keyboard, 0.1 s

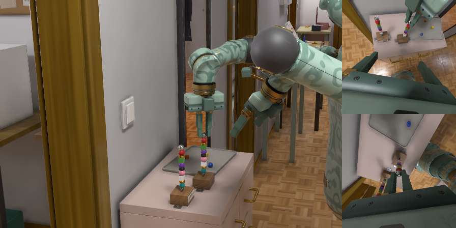R 88 446 1425, -1 100 0, 96 1 28, 15. L 199 394 1303, -43 83 37, 66 0 75, 110. Camera 617, -1 26 97, 100 2 0

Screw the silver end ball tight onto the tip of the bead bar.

R> a1 s1 e11 x6
